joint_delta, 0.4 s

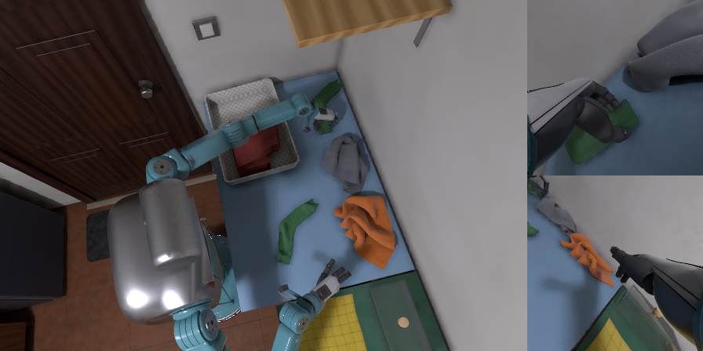R joints 31 59 -22 135 32 -62 40, 520 -242 903, 36 10 -93, 89 24 38, 0, tips 64 96 80, 23 81 105, 5 85 111. L joints 81 26 -42 32 53 -54 -8, 750 364 818, 2 0 -100, -100 7 -2, 45, tips 15 -17 124, 21 -77 125, 4 -77 125. Torso joints 210. Base. Camera 358 -256 2044, 5 37 -93, 95 -32 -7

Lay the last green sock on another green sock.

R501499499499500499499500t500500500i500500500m500500500 L501492502479503511488501t500501500i500500500m500500500 B500500500
